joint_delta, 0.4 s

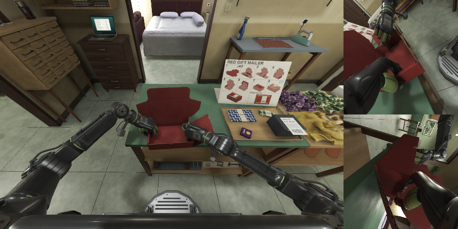R joints 17 45 -48 116 17 -21 -47, 479 -100 867, 91 5 -42, -4 100 2, 20, tips 15 27 124, 23 61 126, 7 62 125, -10 41 57, -22 40 52. L joints 38 38 -45 99 78 -75 -46, 435 124 843, 1 2 -100, -7 100 2, 4, tips 15 -39 123, 24 -58 124, 5 -58 123, -10 -43 56, -22 -42 51. Torso joints 434. Base. Head 0 49. Camera 99 0 1401, 66 0 -75, 0 -100 0

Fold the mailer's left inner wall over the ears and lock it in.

R559611494580641484547509t500498500i501508499m500506500r500499506l501500506 L497499499495500502495497t502479491i498510496m500509496r500500500l500500500 B500500500
